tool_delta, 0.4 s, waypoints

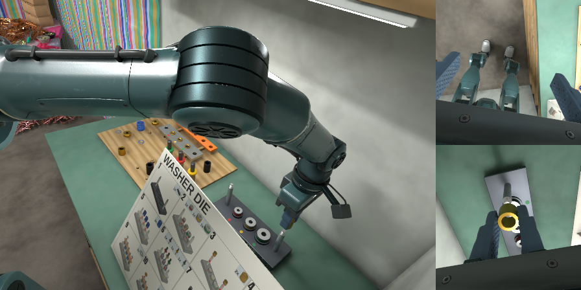R 225 482 364, 0 100 0, -75 0 -66, 23. L -594 199 630, 0 100 0, 96 0 27, 110. Base. Camera 637, 8 62 78, 99 -12 0

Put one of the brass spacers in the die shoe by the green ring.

R500499557500500500491 L500500500 B500500500
